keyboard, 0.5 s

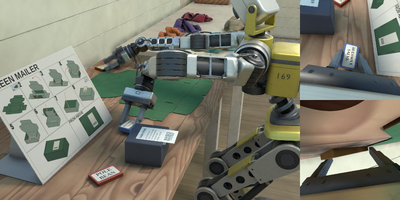R -218 592 1792, -87 47 -14, 15 0 -99, 110. L -68 587 1137, -33 70 -63, -88 0 47, 45. Base. Camera 612, 0 40 92, 100 0 0

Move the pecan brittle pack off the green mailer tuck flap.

L> f7 x5
